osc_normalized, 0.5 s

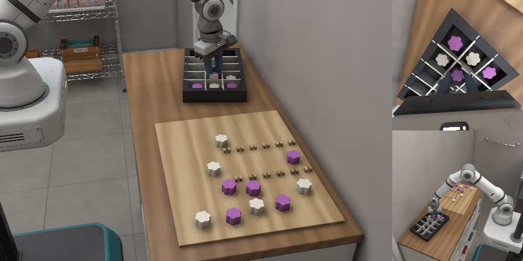R 621 156 55, 10 7 -99, -82 -55 -12, 31. Base. Camera 325 -1080 723, 15 80 -57, 98 -19 -1

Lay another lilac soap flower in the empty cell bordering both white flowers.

[0.006, 0.006, -0.044, -0.105, 0.155, 0.004, 0.51, 0.000, 0.000, 0.000]
